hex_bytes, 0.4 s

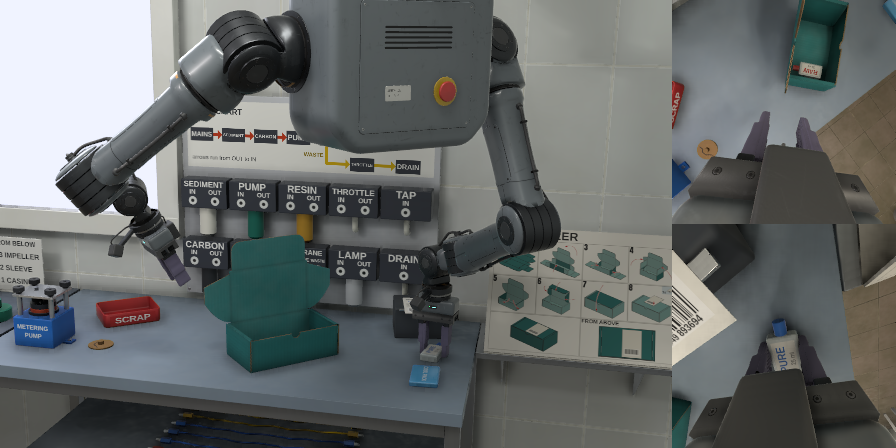R 230 716 1835, 0 100 0, 92 0 -40, 40. L -332 530 1773, 40 88 24, 51 0 -86, 40. Base. Camera 731, 0 23 97, 100 -1 0

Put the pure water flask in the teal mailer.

8038006E4800800800A4C80080080080080080093A800800800
